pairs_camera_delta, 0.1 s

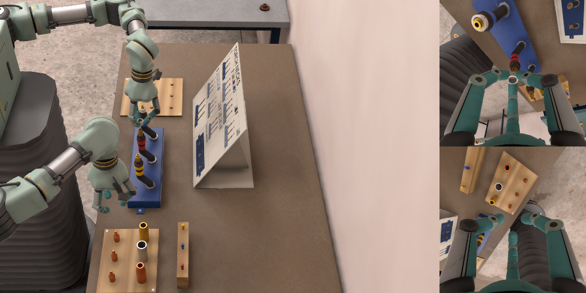R -270 138 1405, -4 69 72, -100 0 -5, 34, tips 0 -26 147, 22 13 146, -22 13 146. L -238 -79 1685, -11 78 61, 99 6 10, 14, tips 0 15 146, 13 -7 145, -13 -7 146. Base. Camera 1375, 3 -69 -72

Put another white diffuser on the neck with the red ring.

R: position x=+0 y=-1 z=+0 rotation rx=-0.1 ry=+0.0 rz=+0.0 thumb thumb_x=+0 thumb_y=+0 thumb_z=+0 index index_x=+0 index_y=+0 index_z=+0 middle middle_x=+0 middle_y=+1 middle_z=+0 | L: position x=+1 y=+10 z=-4 rotation rx=-0.7 ry=-0.1 rz=+0.0 grip=-14 thumb thumb_x=+0 thumb_y=-8 thumb_z=-4 index index_x=-10 index_y=+6 index_z=-6 middle middle_x=+11 middle_y=+6 middle_z=-6 | base forward=+0 left=+0 turn_left=+0.0
